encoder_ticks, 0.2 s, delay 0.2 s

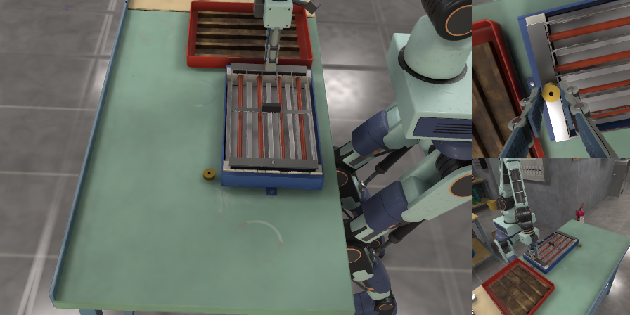R joints -7 23 -26 129 19 32 142, 379 -105 78, 0 0 -100, -5 100 0, 25. Torso joints 329. Base. Camera 476 982 941, -2 -66 -75, -100 -2 4
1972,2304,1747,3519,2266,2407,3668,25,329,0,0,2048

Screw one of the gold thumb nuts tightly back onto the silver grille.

1931,2314,1701,3520,2303,2412,3822,38,329,0,0,2048
